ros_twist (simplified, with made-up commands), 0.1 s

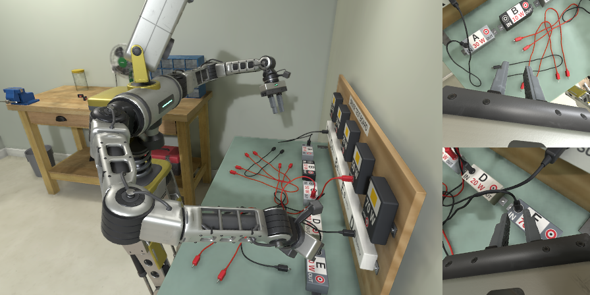R 577 -227 932, 44 55 -71, 78 -63 0, 24. L 452 390 1083, 31 -31 -90, -72 -70 0, 27. Base. Camera 491 -785 1474, -22 87 -44, 97 24 -3

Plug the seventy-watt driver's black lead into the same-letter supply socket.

right_twist: {linear: {x: -0.025, y: -0.017, z: 0.040}, angular: {x: -0.46, y: 0.32, z: 0.37}}
right_gripper: {position: 0.027}
left_twist: {linear: {x: 0.000, y: 0.000, z: 0.000}, angular: {x: 0.00, y: 0.00, z: 0.00}}
left_gripper: {position: 0.027}
cmd_vel: {linear: {x: 0.000, y: 0.000}, angular: {z: 0.00}}
